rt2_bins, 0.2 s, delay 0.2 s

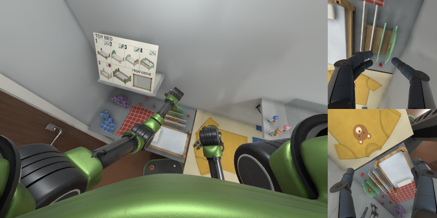R 269 -265 302, 0 1 -100, -67 74 0, 126, tips 0 -75 146, 12 74 147, -12 74 147. L 592 -123 207, 0 1 -100, 97 -23 -1, 41, tips 0 29 145, 12 -29 146, -12 -29 146. Base. Camera 97 -6 1044, 47 -3 -88, -6 -100 0

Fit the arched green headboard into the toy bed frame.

0 128 128 128 128 128 128 0 128 128 128 128 128 128 128 128 128 133 126 128 129 129 122 170 128 128 128 128 128 128 128 128 128 128 128 128
